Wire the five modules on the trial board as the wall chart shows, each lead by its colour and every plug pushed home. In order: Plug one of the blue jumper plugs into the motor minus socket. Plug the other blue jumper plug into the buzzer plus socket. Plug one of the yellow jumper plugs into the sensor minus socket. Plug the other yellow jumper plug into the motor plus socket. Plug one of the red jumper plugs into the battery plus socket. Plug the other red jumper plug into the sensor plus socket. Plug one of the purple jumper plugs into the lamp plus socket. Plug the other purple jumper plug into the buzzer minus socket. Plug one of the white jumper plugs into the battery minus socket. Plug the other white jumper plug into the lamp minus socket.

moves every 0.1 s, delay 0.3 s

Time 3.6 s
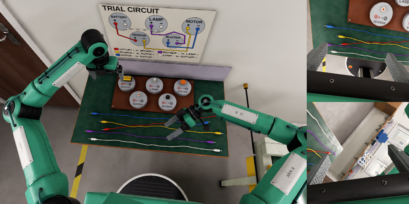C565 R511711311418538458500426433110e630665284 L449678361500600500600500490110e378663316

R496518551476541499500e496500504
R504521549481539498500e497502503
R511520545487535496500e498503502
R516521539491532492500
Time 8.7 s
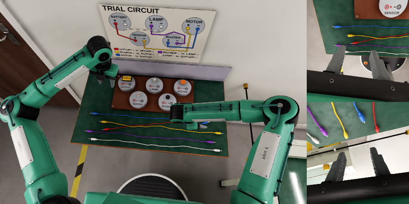C565 R564735329571570506502490600046e603649306 L445689359489599493595508470046e376661315

R501505502499497499500 L489525494494516508500e506484503
R501506502499497499500 L489526494494516508500e508485504
R501506502499497499500 L489525495494515508500e510485505
R500506502499497499500 L489525495493515508500e511484505
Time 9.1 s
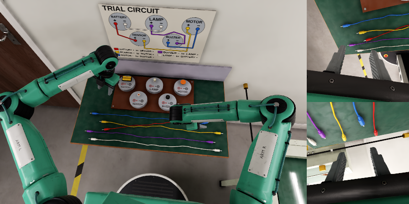C565 R565738330572569508496492600046e601651307 L439702356473595487582516444046e376652315

R500506501499497499500 L489525495493516508500e515485507
R500506501499498499500 L490525495494516508500e514492507
R501506502499498498500 L490525495494516508500
R501506502499497498500 L489526495493516508500
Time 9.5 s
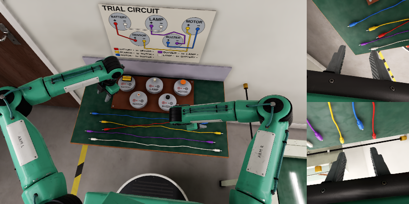C565 R565741331573568510492494600046e600652308 L434714355458590485565518426046e380645317

R500505502499497499500 L489526496493516508500
R500506501499497499500 L490525496494516508500
R501506501499497499500 L490525495494516508500
R501506502499497499500 L490525496494515508500
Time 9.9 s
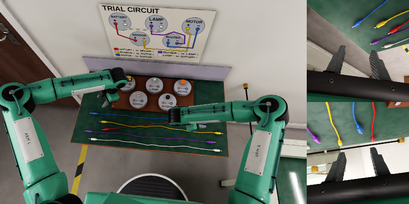C565 R565744332574567511488496599046e598654309 L430725353445583488543516411046e384647319

R500505502500497499500 L490525496494515508500e512510507
R500506502499497499500 L490525497494516508500e513509507
R500506502499497499500 L491525496494516508500
R501506501499497499500 L491523497494515507500
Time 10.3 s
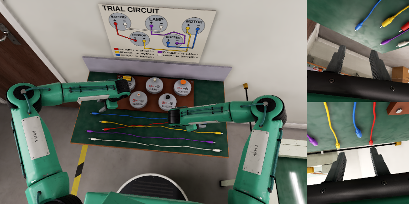C565 R565746333574566513484498599046e597655310 L425736352434575495520511403046e387652322

R500504501 L493518498495512506500e505516503
R500502501500499499500 L495513498496509505500
R500501500 L498507498498505503500
R500499499500499500500 L499502499
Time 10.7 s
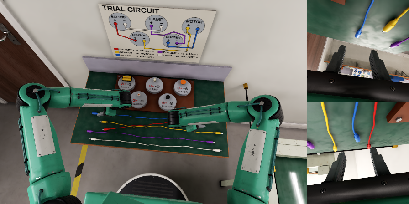C565 R565749334575565516480500598046e595656310 L421747351426567505496503400046e391657323

hold
R500499499 L500499499
hold
hold
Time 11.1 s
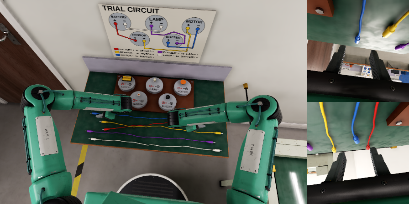C565 R565750334575564516479500598046e595657310 L420750351424564507490500400046e392659324

hold
L501498498
hold
L500498499
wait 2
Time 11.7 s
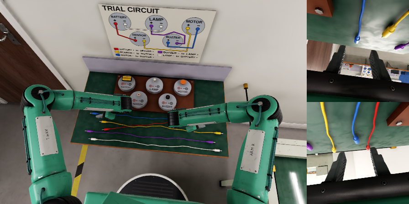C565 R565750334575564516478500598046e595657310 L420750350424564507490500400046e392659324

R505502500500500500476 L495501500500500500476
R510506501 L490504501
R515512502500499500500 L484509502500499500500
R518516503 L482512502500498500500
R514517502 L486514502
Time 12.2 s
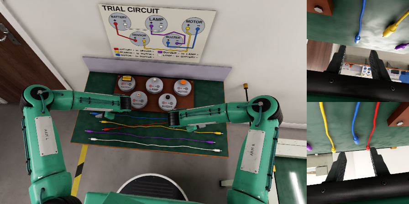C565 R567751335575564516478500598023e596657310 L418750351424564507490500400023e390659323

R508515501 L492514501
R504511500 L496511500
R502507499 L499507499
hold
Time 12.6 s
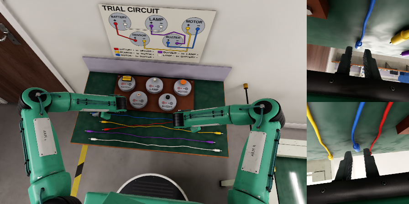C565 R572758336575564517478500597022e599661309 L412756352423564506492500400022e388662322

hold
R500503499
R500503499500499501478 L500501499500500500478
hold
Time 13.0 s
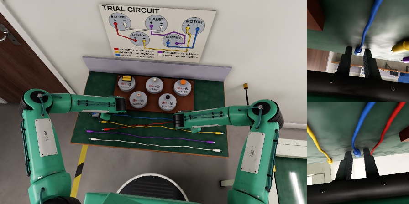C565 R573759336575564517478500597022e598662309 L412758352423564506492500400022e388664322

hold
hold
hold
hold
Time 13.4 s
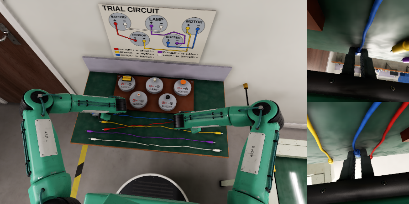C565 R573759336575564517477501597011e598662309 L412758352423564506492500400011e388664322

R500498501501501502500 L501496499500499498500
R499491502502502504500e505491498 L503490500501498496500
R499479503503504507500 L507478500502497493500
R498468503504506510500 L510468499504496491500e486480494
R497461505505508513500 L513462500505495488500
R497458507505508514500 L516460501505494486500
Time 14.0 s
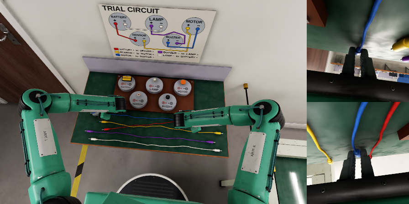C565 R572757337573567517479498598011e601659308 L413756352426567505494501400011e385661321

R497457508505509515500 L517459501505493485500
R497457509506509515500 L519459502505493485500e486479489
R496460510506509515500 L521462502505494486500e490482491
R495464511506509515500e515486485 L526465502505494486500
